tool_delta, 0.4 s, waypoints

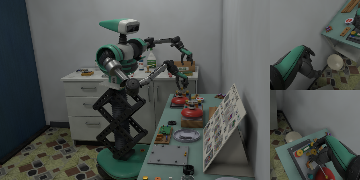R 306 571 1972, -1 100 0, 96 1 28, 17, tips 13 32 124, 24 63 126, 7 64 125, -10 40 64, -21 39 57. L 402 454 2263, 1 100 0, -83 1 55, 41, tips 15 -9 125, 15 -85 126, 6 -43 74, -10 -40 66, -21 -39 59. Base. Camera 648, -2 28 96, 100 7 0

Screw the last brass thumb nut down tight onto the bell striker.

R501501499499501599485t502511497i499492498m499493498r500500496l500500497 L500500500500500500499t500500500i500500500m500500500l499500500
